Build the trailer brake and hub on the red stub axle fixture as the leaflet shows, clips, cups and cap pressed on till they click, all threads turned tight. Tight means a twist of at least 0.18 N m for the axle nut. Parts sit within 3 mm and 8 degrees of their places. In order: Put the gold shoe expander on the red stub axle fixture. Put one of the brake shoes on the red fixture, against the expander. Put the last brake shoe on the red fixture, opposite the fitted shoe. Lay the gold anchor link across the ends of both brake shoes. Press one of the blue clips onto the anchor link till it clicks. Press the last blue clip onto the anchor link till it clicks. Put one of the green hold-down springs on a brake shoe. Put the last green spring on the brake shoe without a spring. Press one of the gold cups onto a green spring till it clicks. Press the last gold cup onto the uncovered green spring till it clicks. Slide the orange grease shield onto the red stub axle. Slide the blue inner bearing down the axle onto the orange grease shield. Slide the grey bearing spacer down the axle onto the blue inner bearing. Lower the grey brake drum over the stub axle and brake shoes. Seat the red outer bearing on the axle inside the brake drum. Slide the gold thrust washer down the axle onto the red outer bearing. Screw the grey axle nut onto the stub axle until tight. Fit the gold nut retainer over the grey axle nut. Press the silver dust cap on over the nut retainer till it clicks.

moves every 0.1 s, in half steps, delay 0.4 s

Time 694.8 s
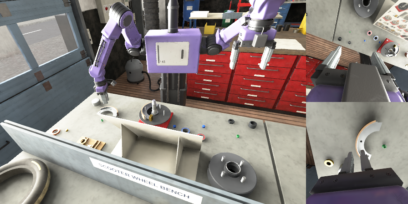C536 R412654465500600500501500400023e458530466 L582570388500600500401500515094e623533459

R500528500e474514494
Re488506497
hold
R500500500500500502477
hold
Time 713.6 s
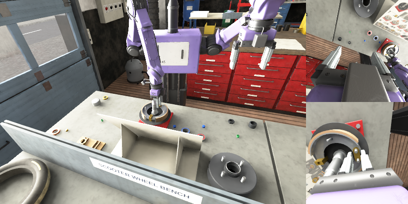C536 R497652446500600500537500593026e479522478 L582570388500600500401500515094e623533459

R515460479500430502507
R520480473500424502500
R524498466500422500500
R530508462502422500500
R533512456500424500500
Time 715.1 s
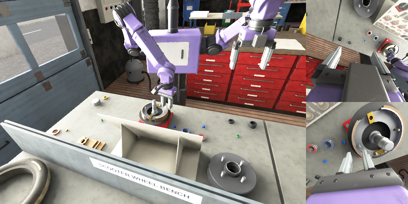C536 R511643427500600500413500550033e463531465 L581570388500600500401500515094e623533459

R524524466500424498500
R518536475500426498500
R511546485500428500500
R506550494498442500500
R502550500
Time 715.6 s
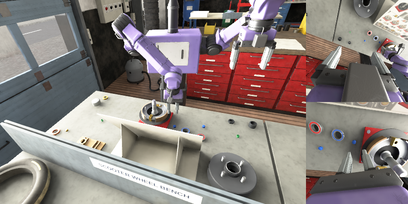C536 R517646419500600500400500502033e462540458 L582570388500600500401500515094e623533459

R500540502
R500524502
R500510500500500500500
hold
hold
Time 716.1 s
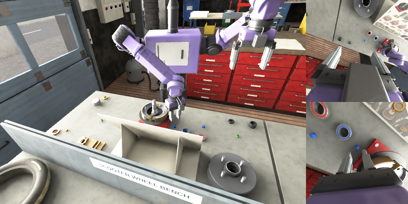C536 R519656416500600500408500461033e461552451 L582570388500600500401500515094e623533459

hold
R500512500
R500528500
R500548500
R500558500
R500556500
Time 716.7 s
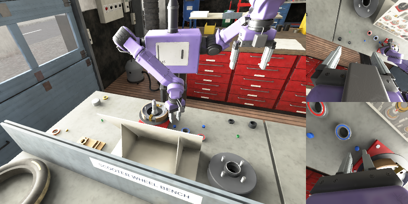C536 R519658416500600500408500460033e462552451 L582570388500600500401500515094e623533459

R498546500
R500528500
hold
hold
R500500500500500498467
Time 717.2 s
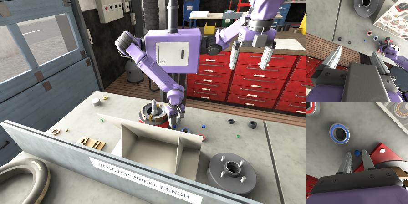C536 R519668416499600500408500461033e465559448 L582570388500600500401500515094e623533459

hold
hold
hold
hold
hold
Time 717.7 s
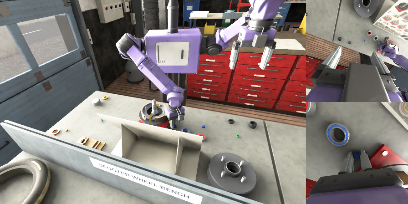C536 R519670416500600500408500461016e465560448 L582570388500600500401500515094e623533459

R500482500
R500460500500498500500
R500424500500490500500
R500396502500478500500
R497374512500468500500
R496372528500460502500
R488398563500454502500
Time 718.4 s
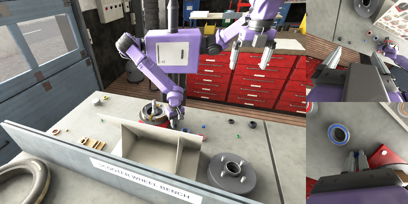C536 R519666416500600500408500460016e463556449 L582570388500600500401500515094e623533459

R484434597502450502500
R478472626502450500500
R471494636502452500500e450472531
R450510626502452500500
R425516603502452500500
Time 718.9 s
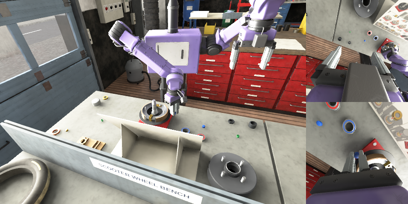C536 R519644420500600499419500441016e456545455 L581570388500600500401500515094e623533459

R396520563502454500500
R383520526502460500500
R402522503502470502500
R433524494502482502500
R468520496500490502500
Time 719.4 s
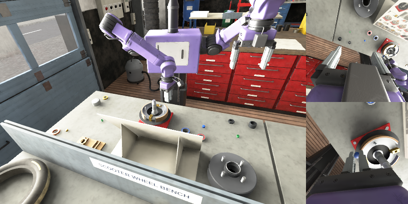C536 R511642445500600499444500417016e444539462 L582570388500600500401500515094e623533459

hold
hold
hold
hold
hold
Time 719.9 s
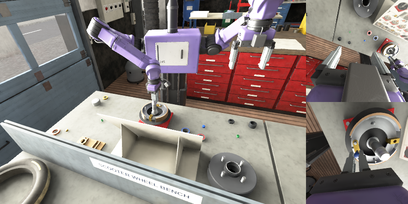C536 R493646448500600500463500407016e427543468 L581570388500600500401500515094e623533459

hold
R500508502
R502516502
R500526502
R500530500
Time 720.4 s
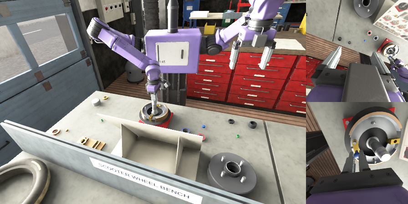C536 R493647448500600500463500407016e428543468 L581570388500600500401500515094e623533459

R500530500
R500526502
R500520502
hold
hold
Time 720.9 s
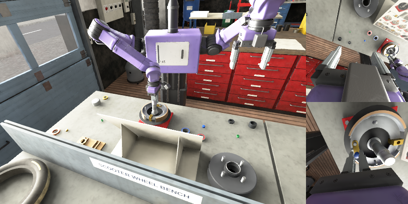C536 R493650448500600500463500407016e429545466 L582570388500600500401500515094e623533459

hold
R498514500
R498514500502500500510
R498514500502500500509
hold
